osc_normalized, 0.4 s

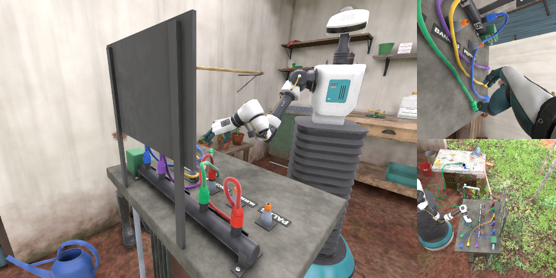R 415 -510 95, -45 -36 -82, 54 -84 8, 46, tips 15 17 124, 24 77 125, 7 77 125, -10 40 66, -21 39 59. Base. Camera 1196 -253 358, -90 -34 -29, -36 93 2

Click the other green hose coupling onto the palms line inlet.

[0.001, -0.003, -0.002, 0.000, 0.000, 0.000, 0.04, 0.000, 0.000, 0.000, 0.000, 0.000, 0.000, 0.000, 0.000, 0.000, 0.000, 0.000, 0.000, 0.000, 0.000, 0.000, 0.151, 0.112, -0.262]
